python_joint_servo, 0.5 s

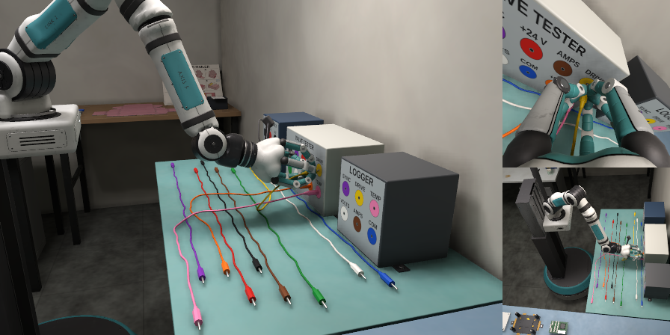R joints 38 48 108 -41 -52 124, 681 -329 110, 95 -10 -31, -19 -94 -29, 4, tips 0 -8 141, 8 -2 141, 4 8 141, -6 12 144, -12 -6 143. Torso joints 666. Base. Camera 236 -1131 393, 33 90 -29, 94 -35 -1
arm.servo_j([0.671, 0.838, 1.878, -0.707, -0.911, 2.171])
arm.gripper.move(0.004)
arm.move_thumb(0.000, -0.008, 0.141)
arm.move_index(0.008, -0.002, 0.141)
arm.move_middle(0.004, 0.008, 0.141)
arm.move_ring(-0.006, 0.012, 0.144)
arm.move_little(-0.012, -0.006, 0.143)
torso.move(0.666)
base.move(0.000, 0.000, 0.000)

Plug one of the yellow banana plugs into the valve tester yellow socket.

arm.servo_j([0.655, 0.878, 1.818, -0.685, -0.928, 2.167])
arm.gripper.move(0.025)
arm.move_thumb(0.000, 0.013, 0.124)
arm.move_index(-0.022, 0.007, 0.112)
arm.move_middle(-0.014, -0.018, 0.112)
arm.move_ring(0.015, -0.021, 0.109)
arm.move_little(0.023, 0.008, 0.111)
